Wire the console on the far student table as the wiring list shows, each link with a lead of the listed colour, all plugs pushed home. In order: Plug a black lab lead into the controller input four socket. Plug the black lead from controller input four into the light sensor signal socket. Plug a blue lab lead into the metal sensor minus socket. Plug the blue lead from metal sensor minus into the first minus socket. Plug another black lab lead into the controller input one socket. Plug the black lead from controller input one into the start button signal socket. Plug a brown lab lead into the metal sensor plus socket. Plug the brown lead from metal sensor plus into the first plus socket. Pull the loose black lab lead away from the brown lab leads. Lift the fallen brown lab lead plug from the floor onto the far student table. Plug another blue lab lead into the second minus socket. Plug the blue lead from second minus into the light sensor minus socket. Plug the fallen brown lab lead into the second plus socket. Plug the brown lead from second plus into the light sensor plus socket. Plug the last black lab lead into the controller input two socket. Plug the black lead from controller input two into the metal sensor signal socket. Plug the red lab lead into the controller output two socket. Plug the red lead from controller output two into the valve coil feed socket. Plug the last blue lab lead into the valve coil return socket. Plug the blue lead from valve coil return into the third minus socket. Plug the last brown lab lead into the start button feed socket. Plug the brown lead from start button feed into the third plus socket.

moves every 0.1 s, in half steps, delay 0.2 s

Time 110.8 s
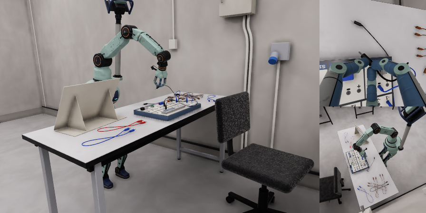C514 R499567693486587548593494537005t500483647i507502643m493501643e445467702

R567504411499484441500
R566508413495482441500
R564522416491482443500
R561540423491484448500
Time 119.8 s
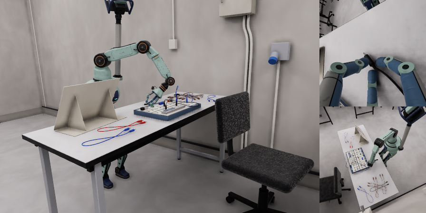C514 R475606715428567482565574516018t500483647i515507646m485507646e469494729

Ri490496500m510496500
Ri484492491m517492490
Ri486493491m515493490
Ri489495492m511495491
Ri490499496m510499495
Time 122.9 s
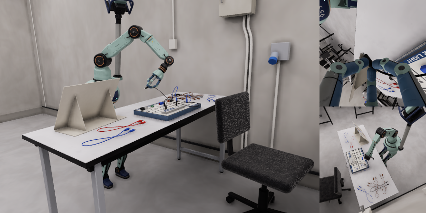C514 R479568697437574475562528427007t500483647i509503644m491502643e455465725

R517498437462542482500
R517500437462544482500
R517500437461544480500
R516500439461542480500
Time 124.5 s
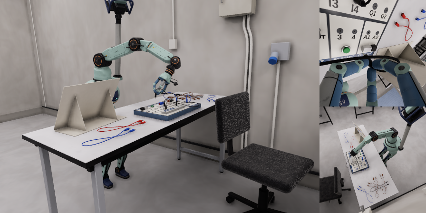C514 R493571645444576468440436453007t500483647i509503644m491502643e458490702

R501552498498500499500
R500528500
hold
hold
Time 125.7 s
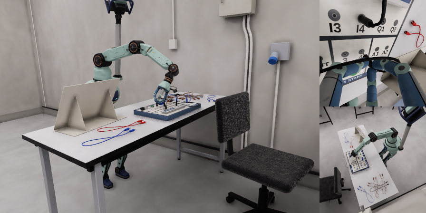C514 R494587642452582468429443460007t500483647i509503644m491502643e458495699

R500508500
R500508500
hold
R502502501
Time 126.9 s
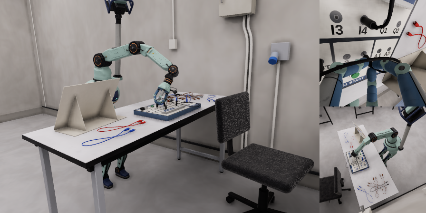C514 R494589642452582468429443460007t500483647i509503643m491503643e458496699

R500518500
R500518500
R500520500
R500520500
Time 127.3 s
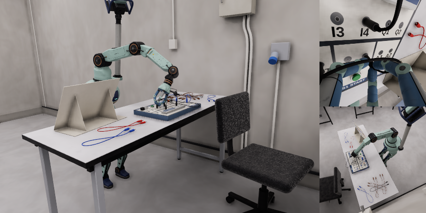C514 R494591642452582468429443460008t500483647i509504644m492504643e458497699

R500520500
R499520502i490495495m508495496
R500514500
R498514499
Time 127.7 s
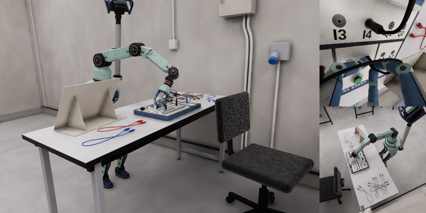C514 R494593642452582468429443460009t500483647i509506644m492506642e459499699

Rm508495496
hold
R498512499i506503503m492503505
R498504499i507503503m491503505
R498496499i508504504m490503506
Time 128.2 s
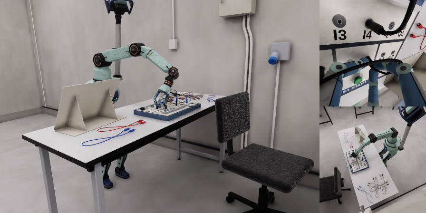C514 R494593642452582468429443460010t500483647i509506644m492506642e459499699

R498488499i506502503m494502503
R500486500i505502502m499500500
R500490500i504502501m502499498
R503490499
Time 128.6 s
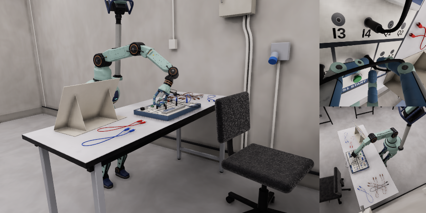C514 R494592642452582468429443460020t500483647i515508647m482510648e458498699

R508484502
R513478505i503504501
R523470512
R534460518i502505500
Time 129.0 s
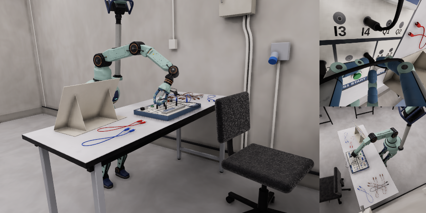C514 R495590642452582468429443460019t500483647i516507647m485508646e458497699

R540452523
R541448526502498501500i501502500
R525434525511486506500i499499500
R502428526519470512500i497498499
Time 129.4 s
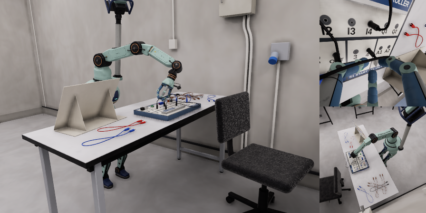C514 R502581647453582468429443459021t500483647i518511647m485508646e460497702

R485446537525460517500i497497499
R479472552530456525500
R477488560532454526500
R476496562532454526500
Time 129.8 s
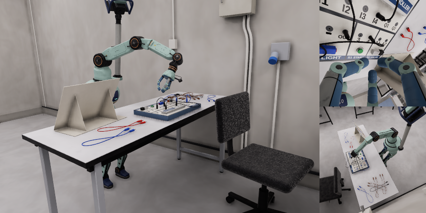C514 R502568654452582469447445436019t500483647i515509647m485508646e459487706

R475500561533454527500
R476502562534454525500
R477502560534454525500
R476502562534454525500
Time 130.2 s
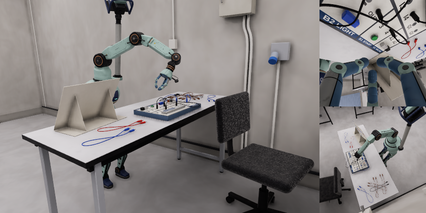C514 R497568668447579470485457411018t500483647i515509646m485508646e458479712

R476502562534454525500
R476502562533454524500
R476500562534454525500
R475502561534454525500
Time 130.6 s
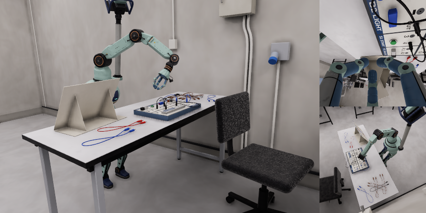C514 R492568681444577470524481405018t500483647i515509646m485508646e457473718

R476502559534456525500
R476502562534454525500
R476502562534454525500
R476502562533454524500
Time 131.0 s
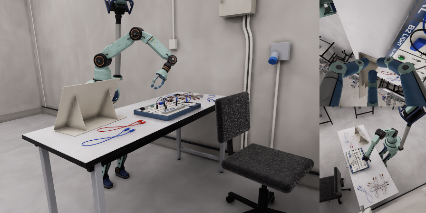C514 R486568695440574469557512419018t500483647i515509646m485508646e457469725

R477502560533454524500
R477502560534454525500
R476502562534454525500
R476502559533456524500
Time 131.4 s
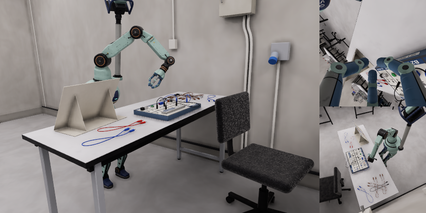C514 R481569708439571465576541450018t500483647i515509646m485508646e456466732

R476502559532456526500
R477502560532454526500
R477502560532454526500
R475502561533454527500
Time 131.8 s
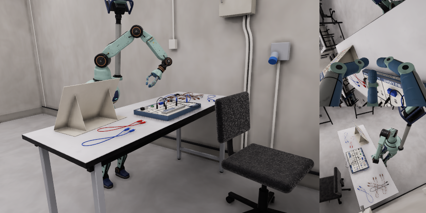C514 R476569721439569461577563491018t500483647i515509646m485508646e456463740

R475502561531452527500
R479502557527456526500
R489502535518474516500
hold
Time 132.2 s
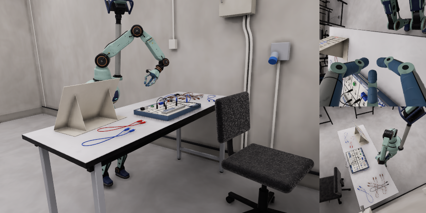C514 R471570735441567455559574532018t500483647i515509646m485508646e454461748

hold
hold
hold
B501502500
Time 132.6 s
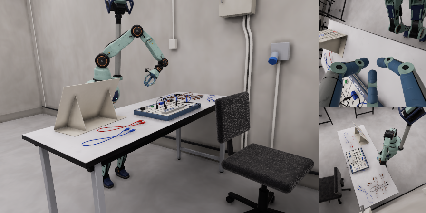C514 R470570737441567455553574541018t500483647i515509646m485508646e454461751

B502506500
R500500500 B503510500
B504514500
B506518500
B507522500
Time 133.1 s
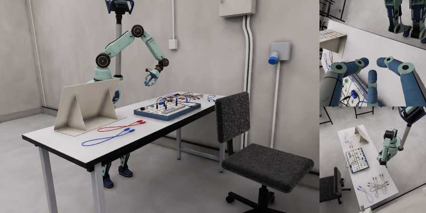C514 R472570738441567455553574540018t500483647i515509646m485508646e456461752

B508525500
B509528500
B509530500
B510533500
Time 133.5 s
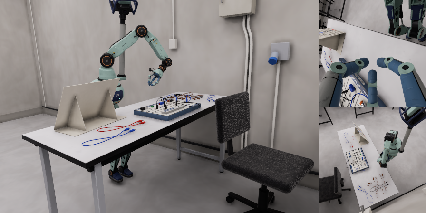C514 R479570743441567455553574540018t500483647i515509646m485508646e464461758

B511535500
B511536500
B512537500
B512538500
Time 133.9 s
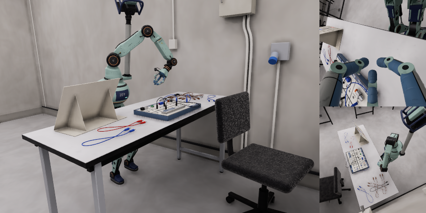C514 R492570752441567455553574540018t500483647i515509646m485508646e476461766

B512538500
B512538500
R500500500 B511537500
B511536500
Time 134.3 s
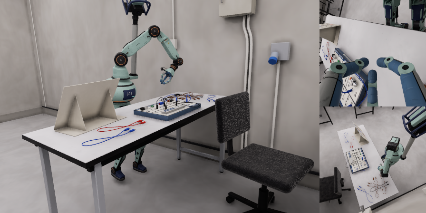C514 R507570762441567455553574540018t500483647i515509646m485508646e491461775

B511534500
B510532500
B509530499
B508527499
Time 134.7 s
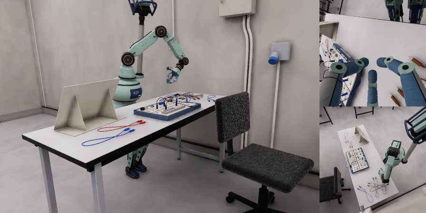C514 R521570771441567455553574540018t500483647i515509646m485508646e505461785

B507523500
B507520500
B506517500
B504513500
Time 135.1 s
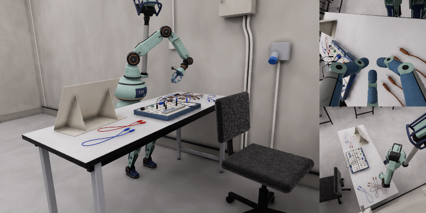C514 R531570778441567455553575540018t500483647i515509646m485508646e515461791

B502508500
B501504500
hold
hold
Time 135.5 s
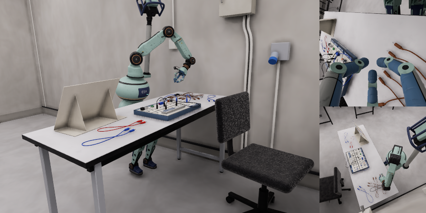C514 R536570781441567455553575540018t500483647i515509646m485508646e520461795

hold
hold
R499536502
R499574502
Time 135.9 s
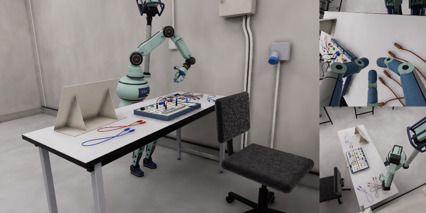C514 R536570781441567455553574540018t500483647i515509646m485508646e520461795

R499588502
R499582502
R497570501
R497554501
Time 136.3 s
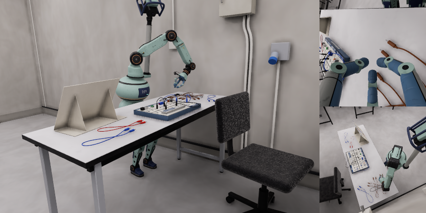C514 R536585782441566455553575540018t500483647i515509646m485508646e526470796

R497530501
hold
R500500500
hold
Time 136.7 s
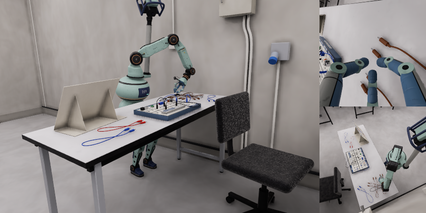C514 R536594782441566455553575540018t500483647i515509646m485508646e531478797

R496504498
R482526486502498501500
R467546476
R472546481
R485538490501500498500
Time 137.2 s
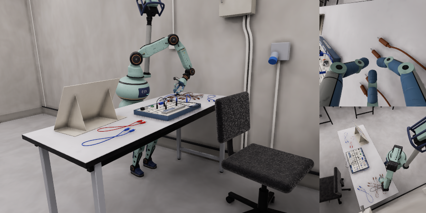C514 R534597780441567455553575541018t500483647i515509646m485508646e531479796

R496528495
R498520499
hold
hold
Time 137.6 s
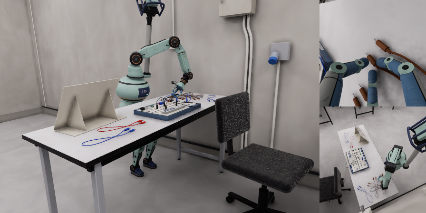C514 R530605777441567455553574541018t500483647i515509646m485508646e533484795

R500502500i500502501m500502501
Ri500503501m500503501
hold
Ri491497499m510497499
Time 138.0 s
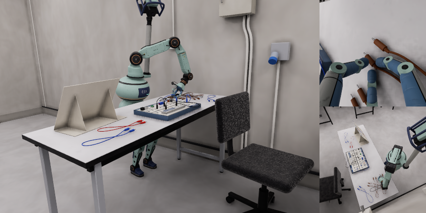C514 R530606778441567455553574541017t500483647i515507646m485507646e533485795

Ri482492490m518492490
Ri484492490m516492490
Ri488494492m511495492
Ri490499495m509500495
